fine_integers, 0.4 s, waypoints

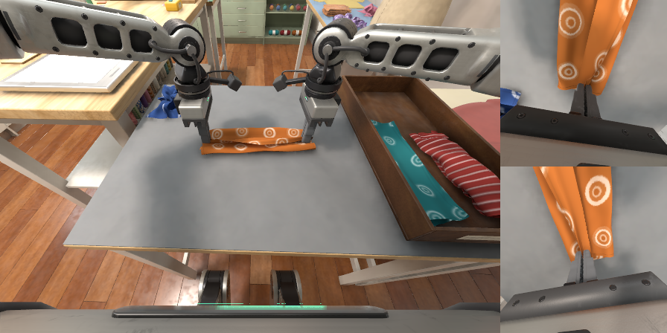R 458 -146 28, -6 0 -100, 100 1 -6, 2. L 458 116 27, -6 0 -100, -100 -2 6, 2. Base. Head 0 53. Camera 114 0 352, 61 0 -80, 0 -100 0
45848,-14575,2765,-21777,-22089,651,229,45815,11591,2711,22168,-21726,-634,198,0,0,0,9,9205

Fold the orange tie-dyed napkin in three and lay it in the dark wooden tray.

45927,-14581,2793,-21691,-22004,830,535,45812,11570,2749,22083,-21637,-809,504,-1,-2,-4,5,9201
